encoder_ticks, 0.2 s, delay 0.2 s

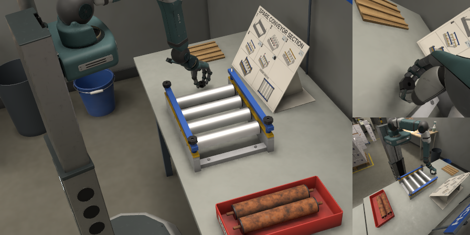R joints -19 86 89 -33 0, 546 186 45, 0 0 -100, 95 33 0, 27, tips 16 25 124, 24 67 125, 6 67 125. Torso joints 936. Base. Camera -207 -1425 1220, 28 75 -60, 89 -44 -12
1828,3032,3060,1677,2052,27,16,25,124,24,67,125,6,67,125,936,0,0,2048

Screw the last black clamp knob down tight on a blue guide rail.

1831,3018,3072,1680,2050,12,17,46,118,23,57,122,5,58,122,936,0,0,2048
